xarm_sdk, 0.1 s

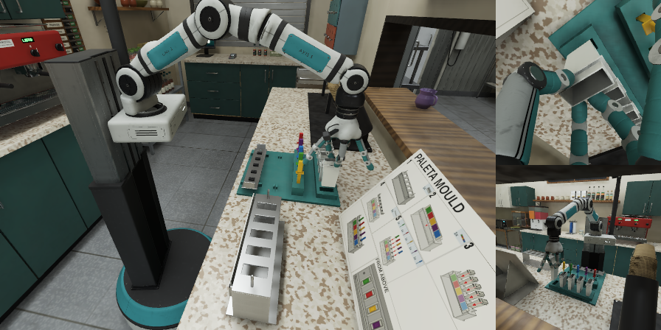R 713 -220 156, 0 0 -100, 21 98 0, 23, tips 0 -20 146, 97 -32 141, 10 17 147, -10 16 146, -97 -31 142. Base. Camera 403 -874 561, 3 84 -54, 100 -4 0
arm.set_servo_cartesian([713.2, -219.7, 156.0, 180.0, 0.3, 167.8])
arm.set_gripper_position(126)
arm.move_thumb(0.0, -20.1, 146.5)
arm.move_index(96.9, -31.6, 141.3)
arm.move_middle(10.3, 16.6, 146.8)
arm.move_ring(-10.5, 16.4, 146.4)
arm.move_little(-96.7, -31.2, 142.2)
base.move(0.0, 0.0, 0.0)

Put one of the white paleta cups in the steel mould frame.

arm.set_servo_cartesian([690.8, -247.6, 182.4, 180.0, 0.1, 167.9])
arm.set_gripper_position(46)
arm.move_thumb(0.0, -10.1, 141.4)
arm.move_index(92.5, -30.1, 143.9)
arm.move_middle(7.2, 7.3, 142.3)
arm.move_ring(-7.5, 7.5, 141.6)
arm.move_little(-99.1, -32.0, 140.5)
base.move(-0.1, 0.1, 0.0)
